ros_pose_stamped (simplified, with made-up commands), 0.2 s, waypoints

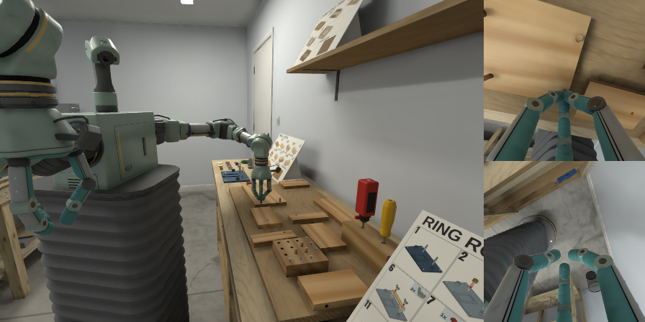R 251 -420 314, 0 0 -100, -59 -81 0, 16, tips 0 -16 147, 14 8 146, -14 8 146. L 477 313 70, 0 0 -100, 91 -41 0, 0, tips 0 7 147, 5 -4 147, -5 -3 147. Base. Camera 558 -668 462, -16 96 -22, 99 17 -1
right_pose: {position: {x: 0.2506, y: -0.4197, z: 0.3144}, orientation: {x: -0.950, y: 0.311, z: 0.000, w: 0.000}}
right_gripper: {position: 0.0157}
right_thumb: {thumb_x: 0.0000, thumb_y: -0.0158, thumb_z: 0.1467}
right_index: {index_x: 0.0137, index_y: 0.0077, index_z: 0.1463}
right_middle: {middle_x: -0.0137, middle_y: 0.0082, middle_z: 0.1461}
left_pose: {position: {x: 0.4774, y: 0.3134, z: 0.0699}, orientation: {x: 0.841, y: 0.541, z: 0.000, w: 0.002}}
left_gripper: {position: 0.0000}
left_thumb: {thumb_x: 0.0000, thumb_y: 0.0067, thumb_z: 0.1469}
left_index: {index_x: 0.0050, index_y: -0.0037, index_z: 0.1474}
left_middle: {middle_x: -0.0047, middle_y: -0.0031, middle_z: 0.1474}
base: {forward: 0.0000, left: 0.0000, turn_left: 0.000}

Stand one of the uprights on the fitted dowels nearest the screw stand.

right_pose: {position: {x: 0.2523, y: -0.4188, z: 0.3146}, orientation: {x: -0.950, y: 0.311, z: 0.000, w: -0.001}}
right_gripper: {position: 0.0159}
right_thumb: {thumb_x: 0.0000, thumb_y: -0.0158, thumb_z: 0.1464}
right_index: {index_x: 0.0141, index_y: 0.0075, index_z: 0.1462}
right_middle: {middle_x: -0.0140, middle_y: 0.0084, middle_z: 0.1462}
left_pose: {position: {x: 0.4782, y: 0.3128, z: 0.0813}, orientation: {x: 0.841, y: 0.540, z: -0.001, w: 0.002}}
left_thumb: {thumb_x: 0.0000, thumb_y: 0.0007, thumb_z: 0.1441}
left_index: {index_x: -0.0037, index_y: 0.0024, index_z: 0.1425}
left_middle: {middle_x: 0.0048, middle_y: 0.0031, middle_z: 0.1417}
base: {forward: 0.0001, left: -0.0001, turn_left: 0.000}
